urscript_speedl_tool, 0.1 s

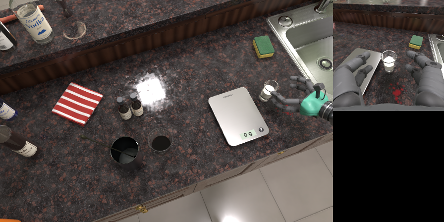R 392 822 452, -54 44 71, 80 0 61, 81, tips 18 -49 147, 18 49 147, -18 49 147, -18 -49 147. Camera 952, -3 91 42, 100 4 0

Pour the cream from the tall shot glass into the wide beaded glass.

speedl(in_tool([-0.093, -0.001, 0.045, 0.00, 0.00, 0.00]), a=5)
rq_move(90)
set_thumb([0.000, 0.000, 0.000])
set_index([0.000, 0.000, 0.000])
set_middle([0.000, 0.000, 0.000])
set_ring([0.000, 0.000, 0.000])
